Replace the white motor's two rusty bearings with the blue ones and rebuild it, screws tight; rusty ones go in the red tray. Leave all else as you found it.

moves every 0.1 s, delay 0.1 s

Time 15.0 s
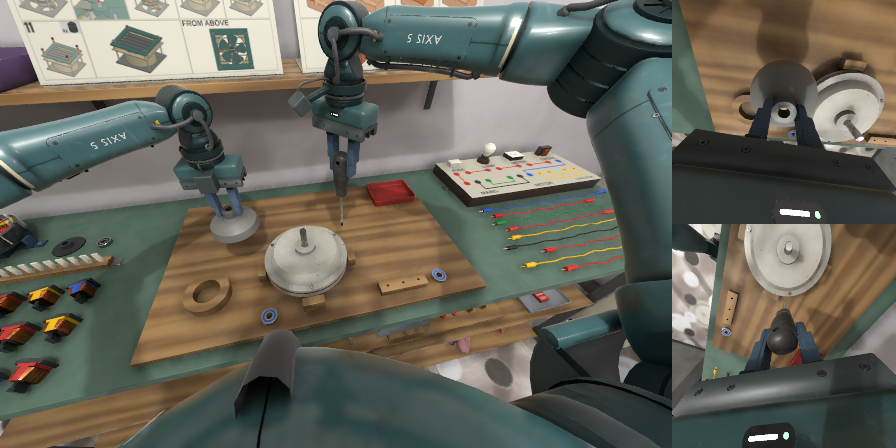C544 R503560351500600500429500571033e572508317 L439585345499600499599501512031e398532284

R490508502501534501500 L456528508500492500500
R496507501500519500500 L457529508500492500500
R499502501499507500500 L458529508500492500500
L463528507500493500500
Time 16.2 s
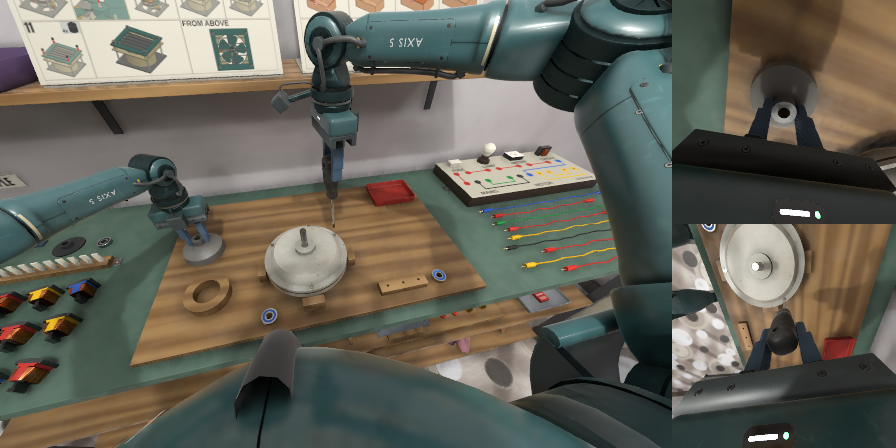C544 R499562352500600500465500594033e566506317 L408614350499600499595501531031e392546278

hold
L500500500501500500519
hold
hold
hold
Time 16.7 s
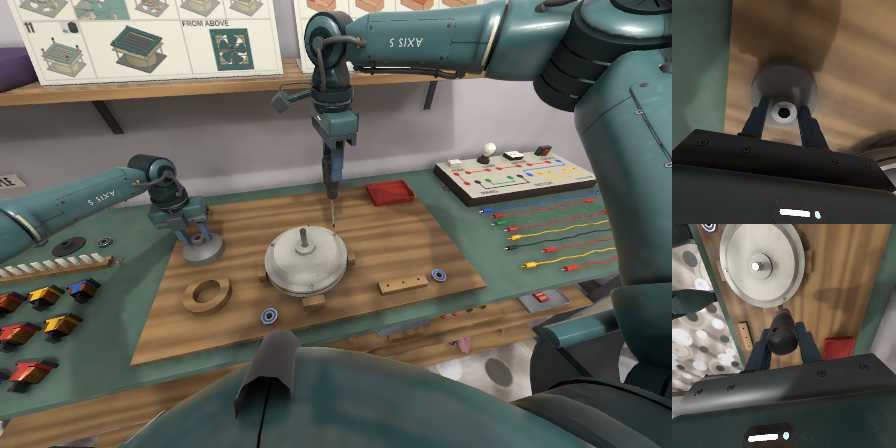C544 R499562352500600500465500594033e567506317 L408614350499600500595500531046e392546278

hold
hold
L500496500
L500490500
L499481500
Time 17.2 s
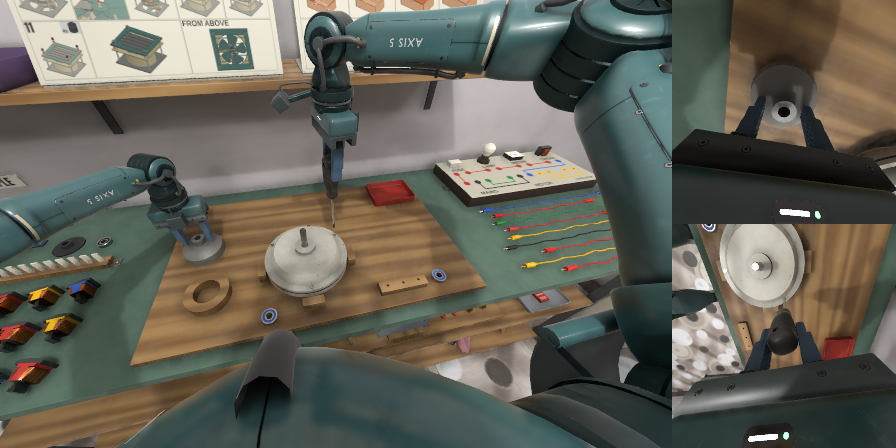C544 R499562352500600500465500594033e567506317 L408613350499600500595500531050e392546278

L497472499
L493471498
L491480497
L492490498
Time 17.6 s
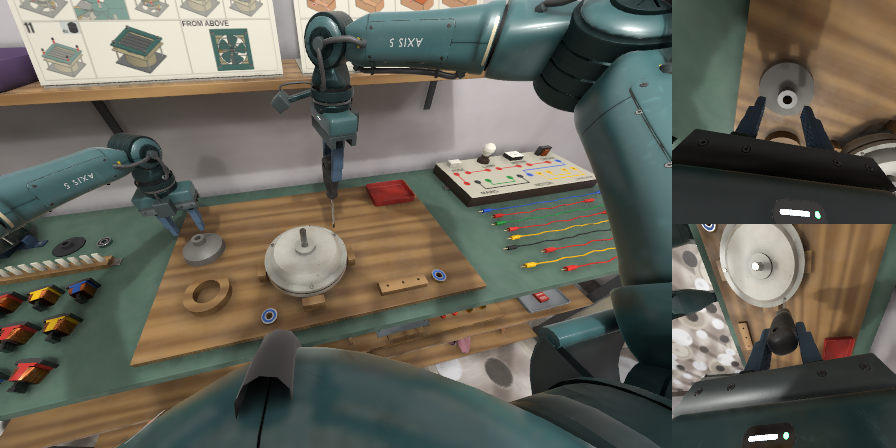C544 R499562352499600500465500594033e566506317 L406603350499600501595500531050e390541277

hold
hold
hold
R500507501
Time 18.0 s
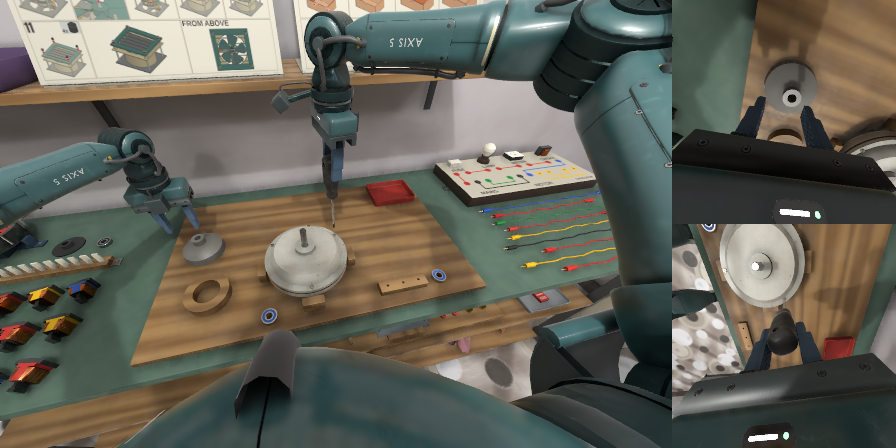C544 R499562352500600500465500594033e566506317 L404601349500600500595500531050e389540276

R500514501
R500516501
R500514501
R499512500
